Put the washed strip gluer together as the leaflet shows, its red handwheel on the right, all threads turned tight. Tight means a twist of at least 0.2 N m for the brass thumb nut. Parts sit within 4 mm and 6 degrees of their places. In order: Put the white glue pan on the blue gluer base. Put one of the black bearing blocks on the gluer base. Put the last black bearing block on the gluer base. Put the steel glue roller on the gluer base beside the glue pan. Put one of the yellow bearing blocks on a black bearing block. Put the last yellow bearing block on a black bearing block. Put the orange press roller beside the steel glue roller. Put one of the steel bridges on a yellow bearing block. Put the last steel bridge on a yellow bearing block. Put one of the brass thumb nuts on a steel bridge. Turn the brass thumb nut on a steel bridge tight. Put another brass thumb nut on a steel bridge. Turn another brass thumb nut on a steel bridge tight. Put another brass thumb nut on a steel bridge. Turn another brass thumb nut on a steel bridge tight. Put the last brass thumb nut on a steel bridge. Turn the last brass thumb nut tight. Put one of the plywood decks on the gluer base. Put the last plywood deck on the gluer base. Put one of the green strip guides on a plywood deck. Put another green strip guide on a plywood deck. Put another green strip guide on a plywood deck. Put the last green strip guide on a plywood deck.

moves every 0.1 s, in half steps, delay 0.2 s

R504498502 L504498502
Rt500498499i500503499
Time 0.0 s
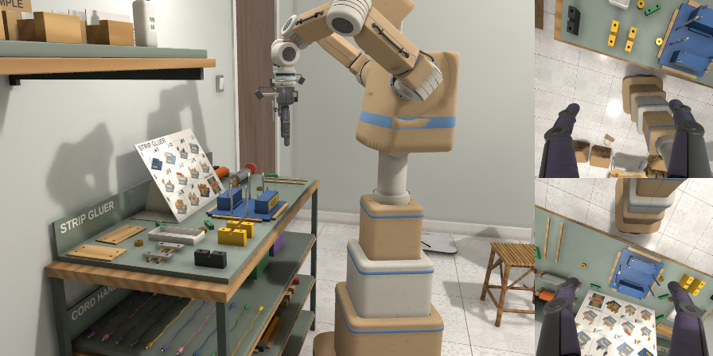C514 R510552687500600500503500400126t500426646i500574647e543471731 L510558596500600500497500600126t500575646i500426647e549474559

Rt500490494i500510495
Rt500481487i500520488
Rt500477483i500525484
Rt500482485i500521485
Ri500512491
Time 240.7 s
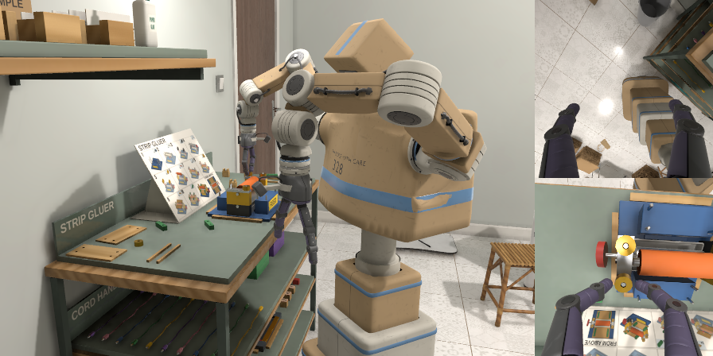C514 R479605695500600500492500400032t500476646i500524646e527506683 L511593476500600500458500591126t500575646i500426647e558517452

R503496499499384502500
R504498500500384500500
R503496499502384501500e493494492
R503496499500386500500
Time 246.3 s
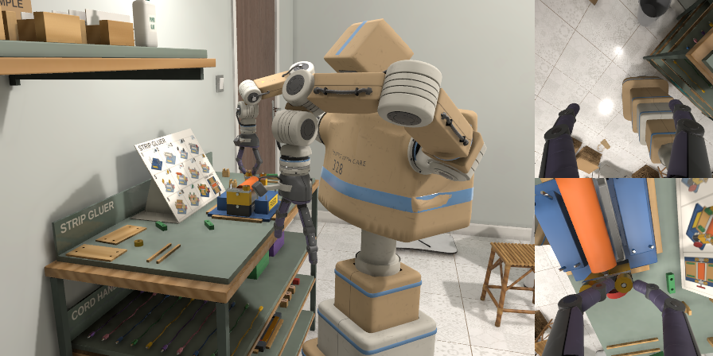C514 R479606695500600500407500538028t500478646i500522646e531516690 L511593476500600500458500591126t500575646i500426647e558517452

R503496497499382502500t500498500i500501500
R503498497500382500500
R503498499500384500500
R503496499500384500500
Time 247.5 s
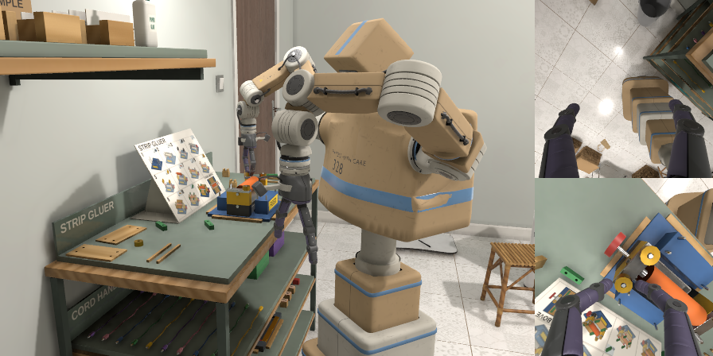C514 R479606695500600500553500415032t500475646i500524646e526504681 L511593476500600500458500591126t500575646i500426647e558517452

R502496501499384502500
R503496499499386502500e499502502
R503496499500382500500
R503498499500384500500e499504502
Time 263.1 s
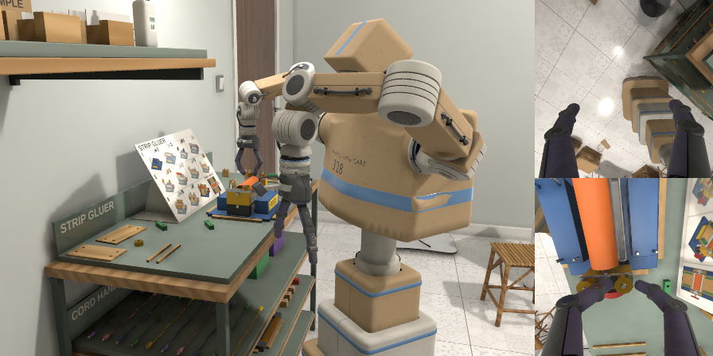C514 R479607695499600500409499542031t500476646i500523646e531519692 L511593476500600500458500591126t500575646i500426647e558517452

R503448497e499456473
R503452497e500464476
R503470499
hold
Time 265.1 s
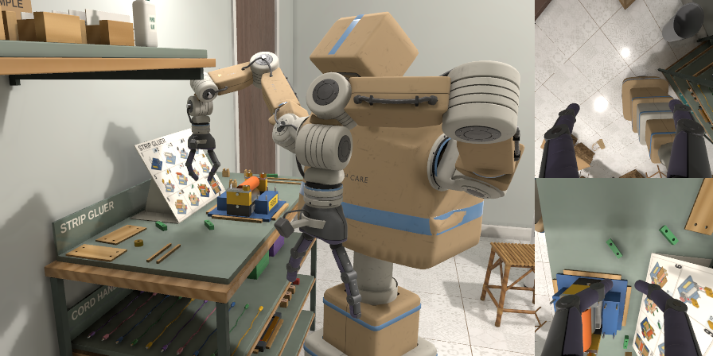C514 R443597634499600500403499523031t500476646i500523646e497511638 L519593427500600500440500580126t500575646i500426647e570517413

hold
hold
hold
hold
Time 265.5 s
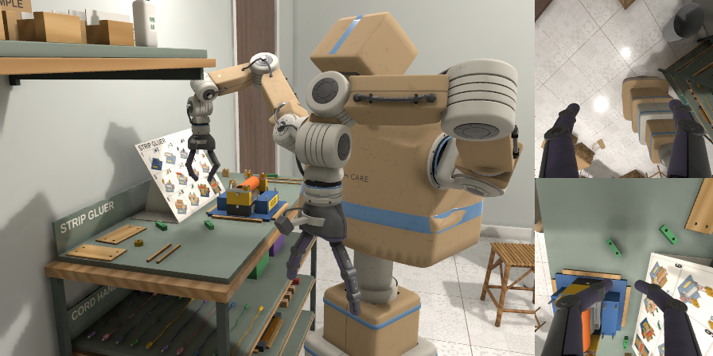C514 R443597635499600500403499523031t500476646i500523646e497511638 L519593427500600500440500580126t500575646i500426647e570517414

hold
hold
hold
R492500488500474500500
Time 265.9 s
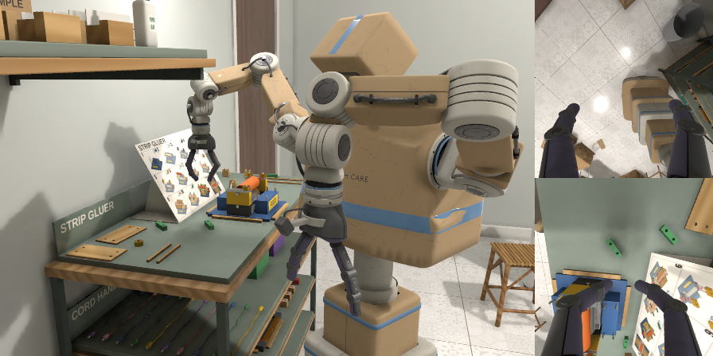C514 R443597635499600500403499523031t500476646i500523646e497511638 L519593428500600500440500580126t500575646i500426647e570517414

R481506474500448500500t500499500i500501500
R475508467500434500500
R474508466500430500500
R474508466500426500500
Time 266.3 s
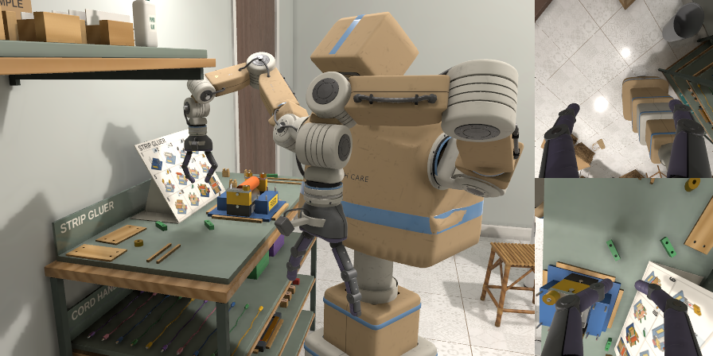C514 R439598631500600500400500493032t500475646i500524646e492511637 L519593427500600500440500580126t500575646i500426647e570517414

R474508464499426502500t500499500i500501500
R474508464499428502500
R473508463500428500500
R474508466500430500500
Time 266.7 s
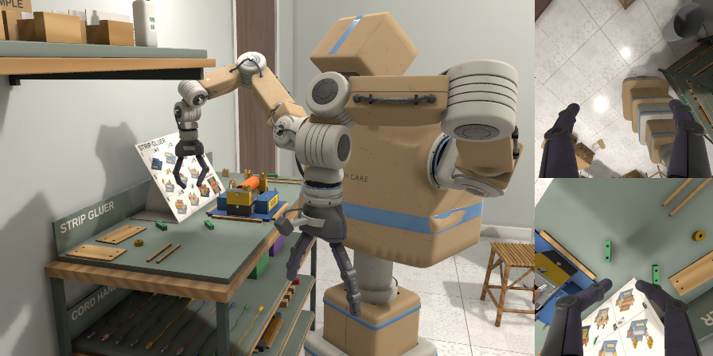C514 R433601623500600500418500443034t500474646i500525646e485511633 L519593427500600500440500580126t500575646i500426647e570517414

R474510466499428502500e465494466
R474510466499428502500
R474508466500430500500
R472506465500428500500
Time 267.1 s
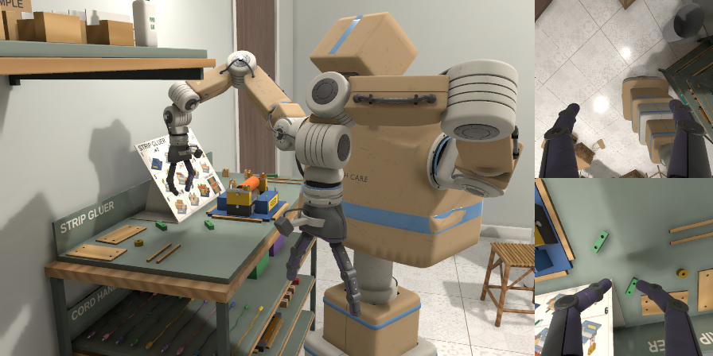C514 R427603616500600500457500410034t500474646i500525646e478509626 L519593427500600500440500580126t500575646i500426647e570517414

R473508463499426502500t500499500i500501500
R474508464499428502500
R475508467500428500500
R474506466500428500500
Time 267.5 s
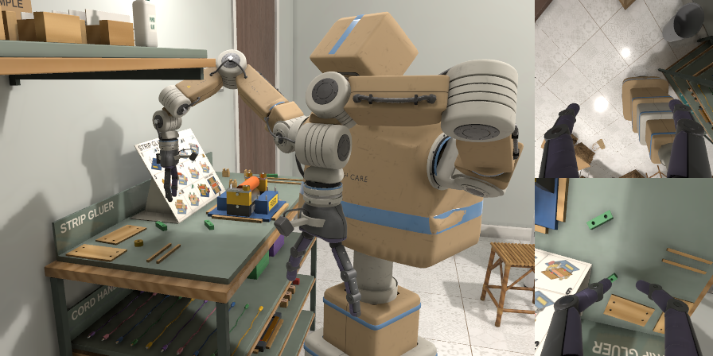C514 R420606609500600500508500400036t500474646i500526646e471509619 L519593427500600500440500580126t500575646i500426647e570517414

R474508466497428501500
R474508466499428502500
R474508466499428502500
R474506466500428500500
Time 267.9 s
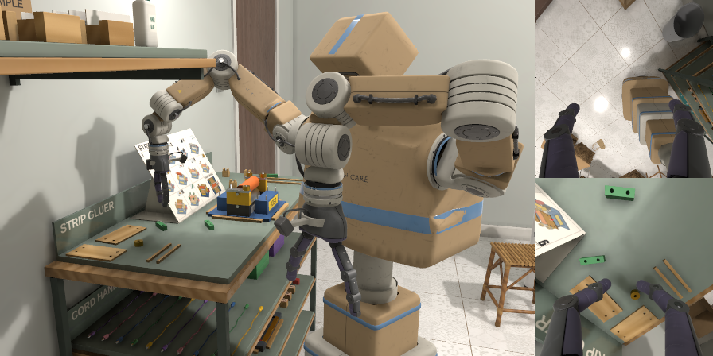C514 R414608602500600500557500418036t500473646i500526646e465510610 L519593427500600500440500580126t500575646i500426647e570517414

R474508466499428502500t500499500i500501500e473514462
R474508464499428502500e474522471
R474508466499428502500e475522469
R474508466500428500500e474524466
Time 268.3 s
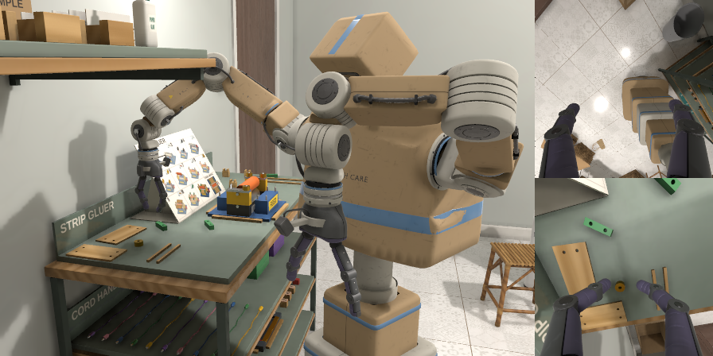C514 R408611595500600500590500457037t500473646i500526646e460512603 L519593427500600500440500580126t500575646i500426647e570517414

R474508464500428500500i500501500e475522462
R477506468499434502500e479522469
R479506473499444502500
R489506486499466502500
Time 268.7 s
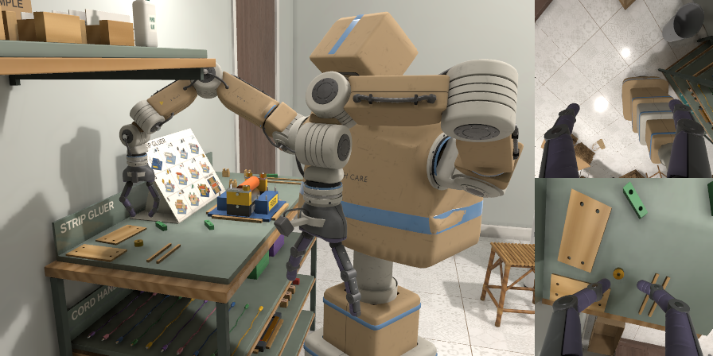C514 R402613588500600501600500507038t500472646i500527647e455516596 L519593427500600500440500580126t500575646i500426647e570517414

R498506495
R503504499
R503502499
R503500499
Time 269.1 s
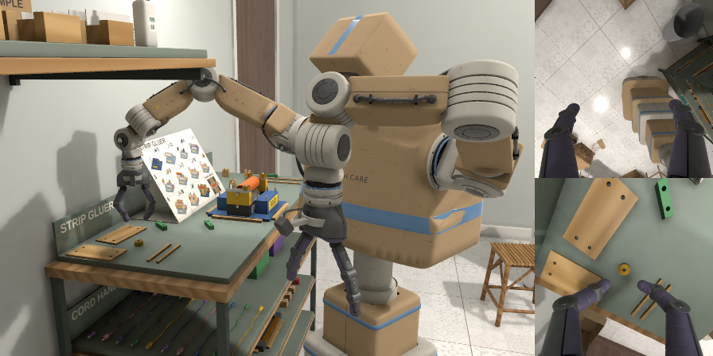C514 R400615586500600500597500522039t500472646i500527647e454518594 L519593427500600500440500580126t500575646i500426647e570517414

R504498500500500500500
hold
hold
R504516500500506500500
R505536498500510500500
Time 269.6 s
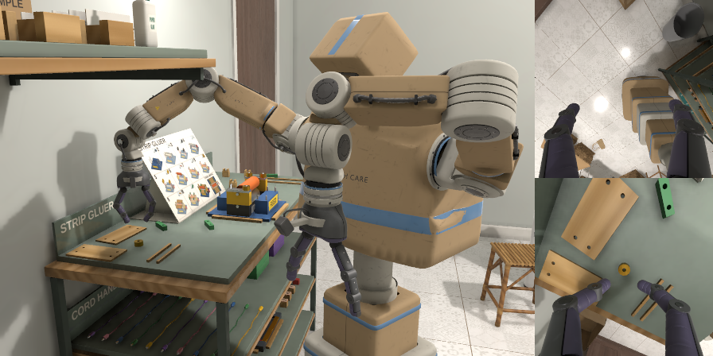C514 R400616586500600500597500522039t500472646i500527647e454518594 L519593427500600500440500580126t500575646i500426647e570517414

R505550498500510500500
R505552498499508502500
R506546501
R504536500
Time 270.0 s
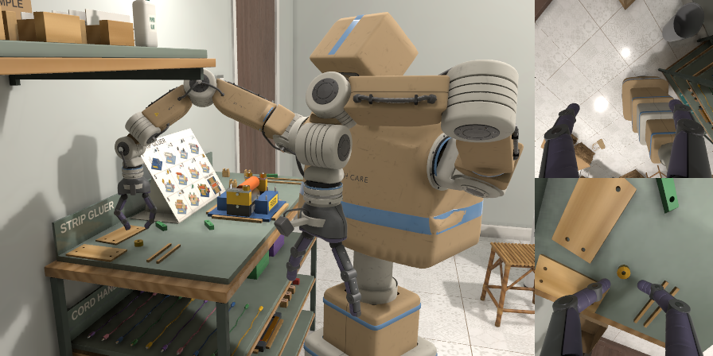C514 R400624585500600500599500517039t500472646i500527647e451524594 L519593427500600500440500580126t500575646i500426647e570517414

R503526499
R504520500
R503510499
hold
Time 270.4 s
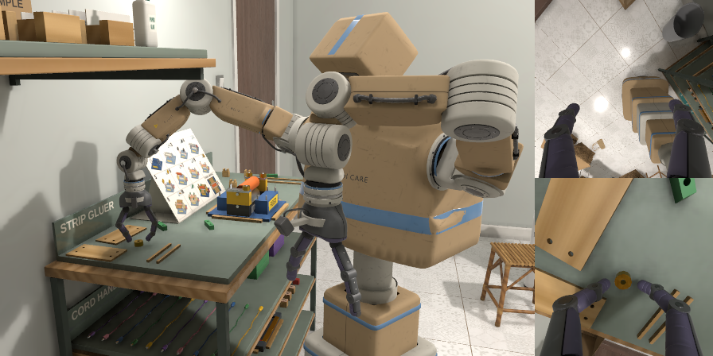C514 R400632585500600500599500515039t500472646i500527647e449528594 L519593427500600500440500580126t500575646i500426647e570517414

hold
Rt500505500i500494500
Rt500511500i500488500
Rt500511500i500488500
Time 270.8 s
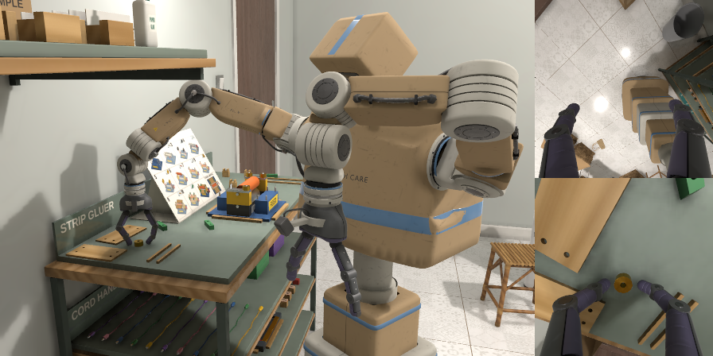C514 R400633585500600500599500515037t500473646i500527647e449529594 L519593427500600500440500580126t500575646i500426647e570517414

Rt500502500i500496499
Rt500506497i500488495
Rt500515493i500477489
Rt500520491i500472486
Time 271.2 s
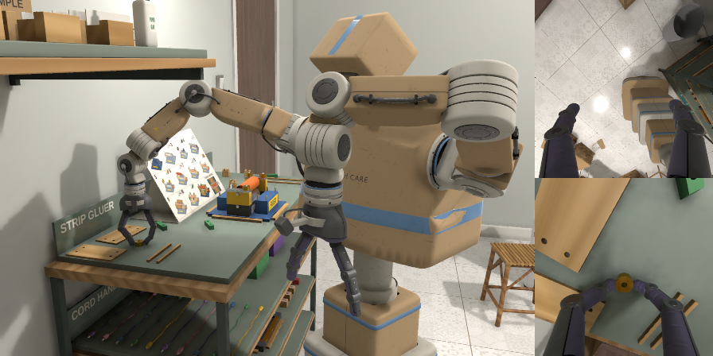C514 R400633585500600500599500515024t500479646i500519646e449529594 L519593427500600500440500580126t500575646i500426647e570517414

Ri500473487
Rt500515495i500480492
Rt500508498i500489497
hold
R504490502i500488496
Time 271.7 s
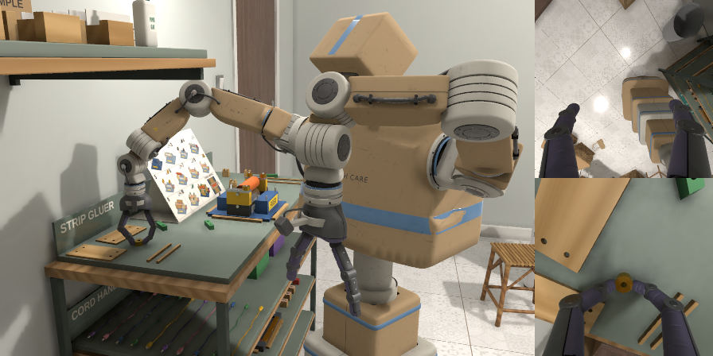C514 R400633585500600500599500515020t500481645i500518645e449529594 L519593427500600500440500580126t500575646i500426647e570517414

R508468506500498500500
R518446515500492500500
R539440535500482500500
R560446558500472500500t500510496i500485495
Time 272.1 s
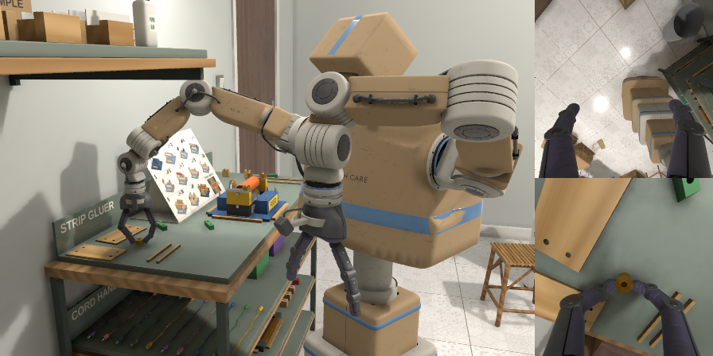C514 R401629586500600500599500517021t500481646i500519646e451524596 L519593427500600500440500580126t500575646i500426647e570517414

R572456570500466500500t500513495i500482493
R576462574501464498500t500515494i500479491
R575464571501466498500t500517494i500476490
R574462573501464498500t500518492i500473488
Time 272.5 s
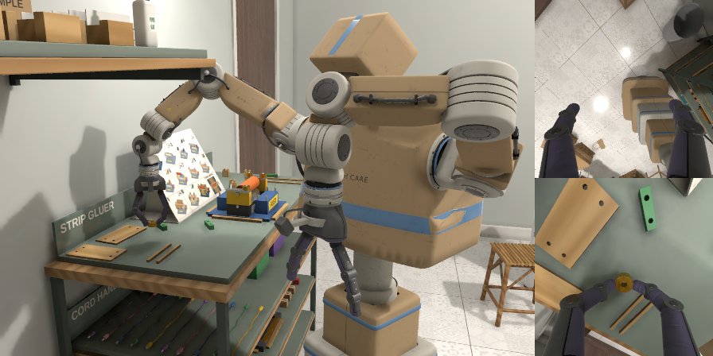C514 R413619598499600499593501536021t500481645i500518646e462513608 L519593428500600500440500580126t500575646i500426647e570517414

R574462573503464499500t500520491i500470486e563464546
R576462574503464499500e567472550
R574462573501464498500e572482554
R574462575501464498500e577490557
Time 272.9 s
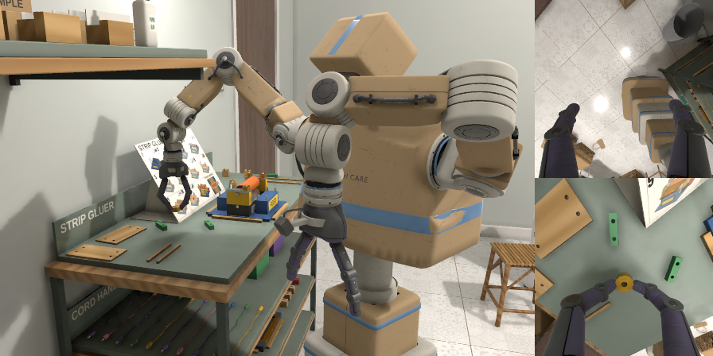C514 R428612613499600500581501559019t500482645i500518646e476505619 L519593427500600500440500580126t500575646i500426647e570517414

R574462573501464498500e581496554
R576462574503464499500e584500551
R575462576503464499500e585506545
R574462575501464498500e583510540
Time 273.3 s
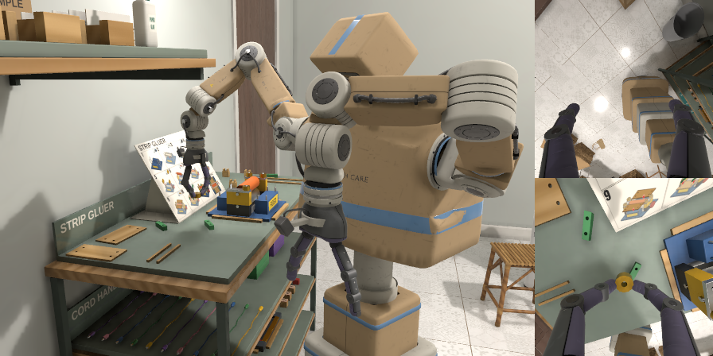C514 R444605627499600499563501577019t500482645i500518646e495504631 L519593428500600500440500580126t500575646i500426647e570517414

R574462575501464498500e580514532
R571464572501466498500e574518527
R555484553503474499500e551522523
R536502536503484499500e528524521
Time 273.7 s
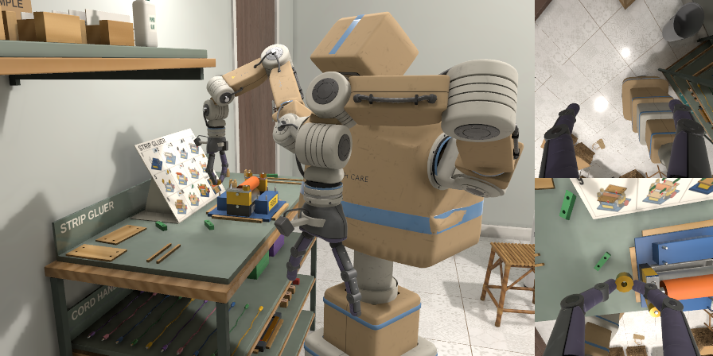C514 R459599643499600499541501591019t500482645i500518646e513507639 L519593428500600500440500580126t500575646i500426647e570518414

R520508520501492498500
R507508508
R504504502t500518492i500474488
R503502499502500501500t500511496i500483494
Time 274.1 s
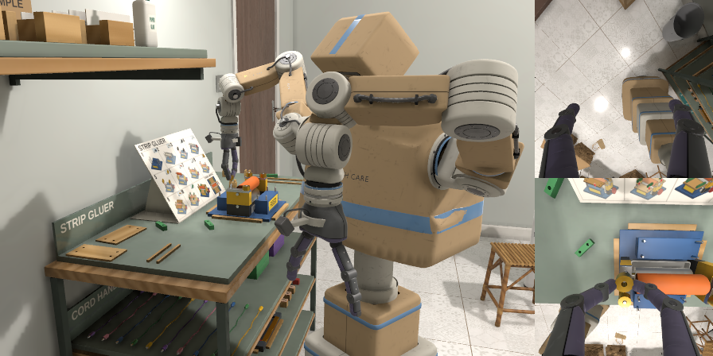C514 R465600649500600499531501595019t500482645i500518646e517510642 L519593428500600500440500580126t500575646i500426647e570517414

R503500499t500508497i500487496
hold
Ri500486495
hold
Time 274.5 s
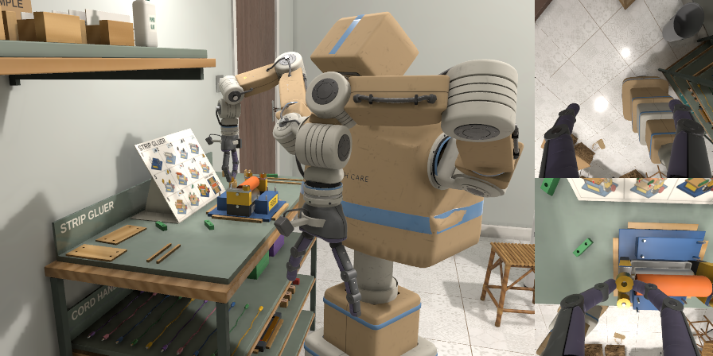C514 R466600649500600500531500595021t500482645i500519646e517511642 L519593427500600500440500580126t500575646i500426647e570517414

hold
R504502500
R504508500
R504514500
R504514500
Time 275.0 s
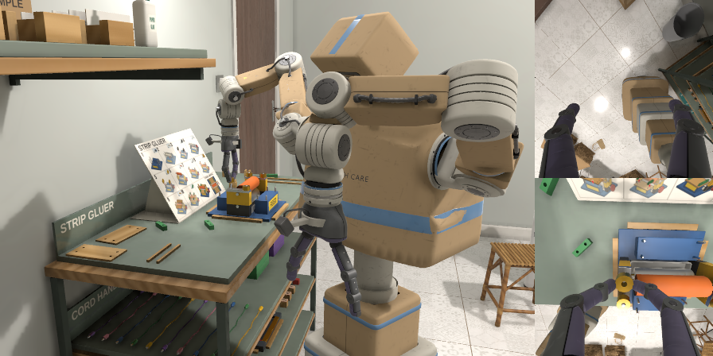C514 R466601649500600500531500595021t500482645i500519646e517511642 L519593427500600500440500580126t500575646i500426647e570517414

hold
R503500499
hold
hold
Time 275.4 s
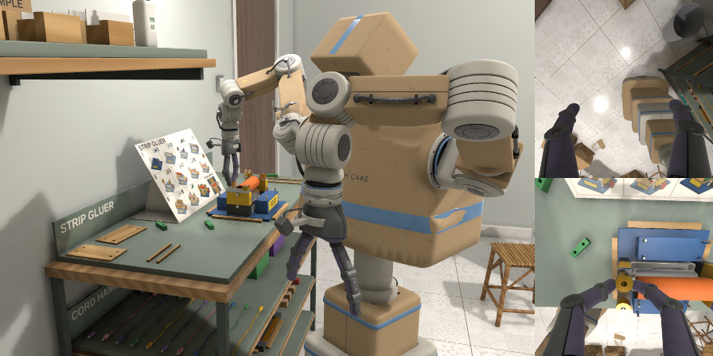C514 R466604649500600500531500595021t500482645i500519646e517512643 L519593428500600500440500580126t500575646i500426647e570517414

R502504501t500511496i500483494
R502510501500508500500t500513495i500480492
R502506501502546501500t500514495i500479492
R501500498502588501500
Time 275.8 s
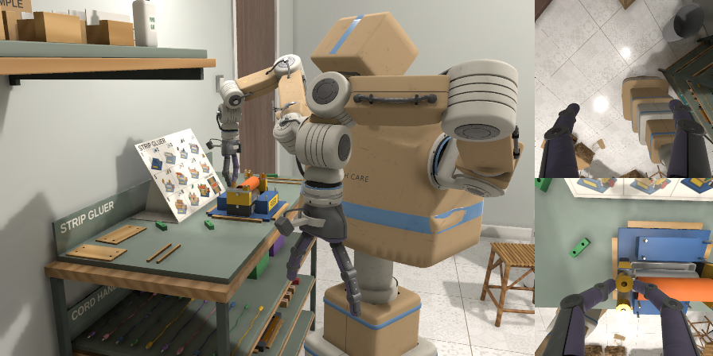C514 R466605649500600500533500594020t500482645i500518646e516513643 L519593427500600500440500580126t500575646i500426647e570517414

R498496499501610503500t500518493i500475489
R498496499499614502500t500521491i500471486
R499496502500616500500t500523489i500466482e499520513
R499496502500618500500t500526487i500463479
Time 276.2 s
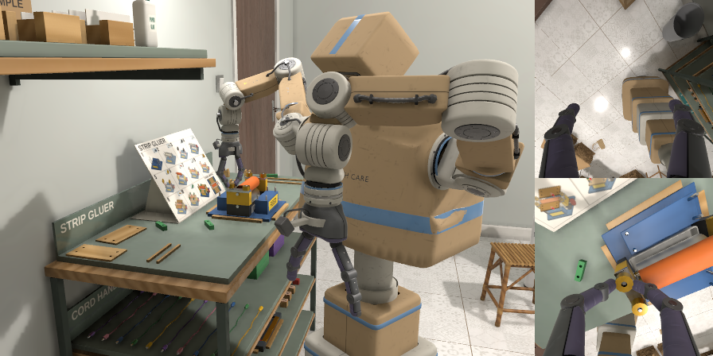C514 R466606649499600500586501551020t500482646i500518646e517516645 L519593427500600500440500580126t500575646i500426647e570517414

R499496502502616501500t500528484i500459475
R500496504502616501500t500529484i500458474e494500499
R500496504500616500500i500458473
R502494505500616500500
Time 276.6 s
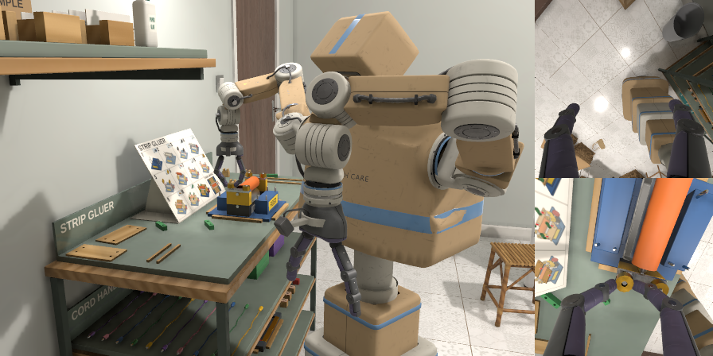C514 R465606649500600500596500471018t500483645i500518646e517519647 L519593427500600500440500580126t500575646i500426647e570517414

R503494503500618500500e494494495
R505496504500616500500
R505494504501616498500
R505494502501614498500e496496498
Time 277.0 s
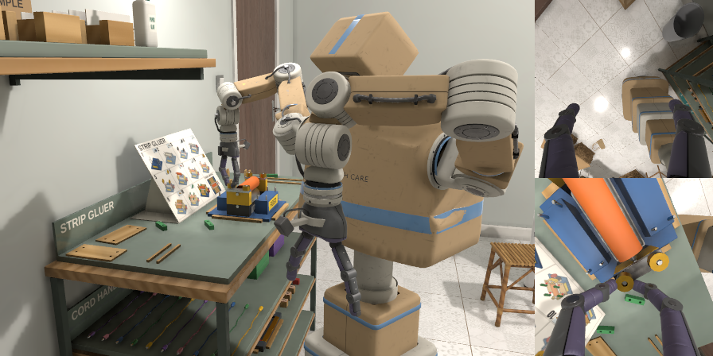C514 R464606649500600500542500409018t500483645i500518646e516518646 L519593428500600500440500580126t500575646i500426647e570517414

R505496502502616501500e497492497
R506494501502614501500
R506494501500614500500
R506496501498616499500e497496497
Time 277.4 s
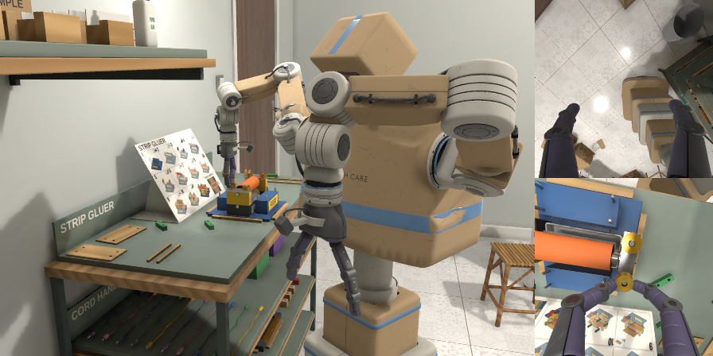C514 R465606650500600500463500407018t500483645i500518646e516518647 L519593428500600500440500580126t500575646i500426647e570517414

R507496499500616500500
R507494499500614500500
R505494498500614500500e498498499
R505496498500614500500
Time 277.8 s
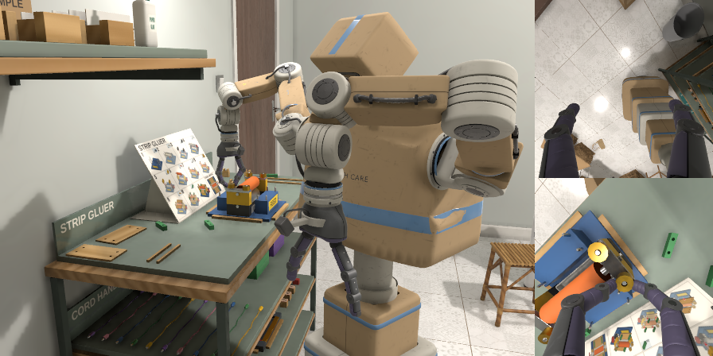C514 R465606650500600500406500466018t500483645i500518646e517519647 L519593427500600500440500580126t500575646i500426647e570518414

R504496495500616500500
R503496497498614499500e500508504
R502496496498614499500e497494497
R502496496500606500500t500522489i500467482
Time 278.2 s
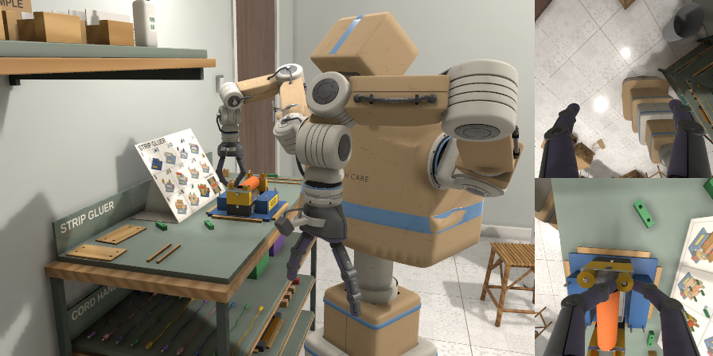C514 R466606650500600499411500546018t500483645i500518646e517520647 L519593428500600500440500580126t500575646i500426647e570517414

R502494496500568500500t500508497i500488496
R499492497499520502500t500499500i500501500
R498490499500458500500t500497500i500503500
R496488498502410501500t500497500i500504500
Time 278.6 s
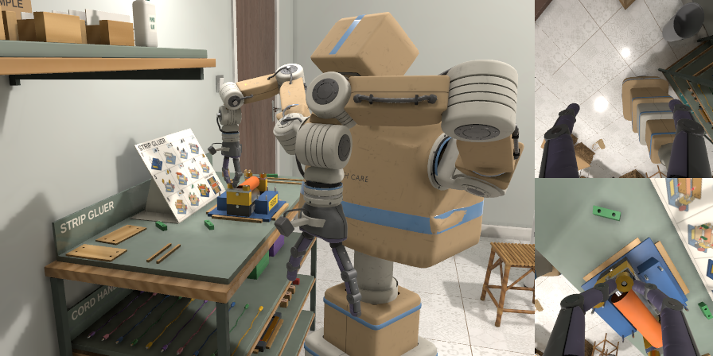C514 R466606650500600499442500581022t500481646i500519646e518519647 L519593428500600500440500580126t500575646i500426647e570518414

R497490497502386501500
R503494499500382500500
R504498502500382500500
R502498501499382502500
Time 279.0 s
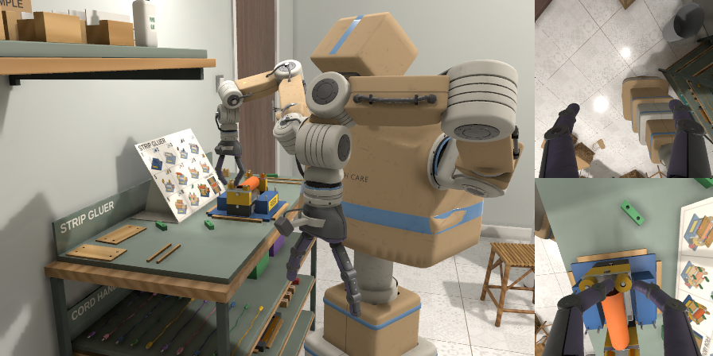C514 R465605649500600500403500525028t500478646i500522646e516516645 L519593427500600500440500580126t500575646i500426647e570518414

R503498499500384500500
R504496500500386500500t500499500
R504496500500384500500
R503496499500384500500
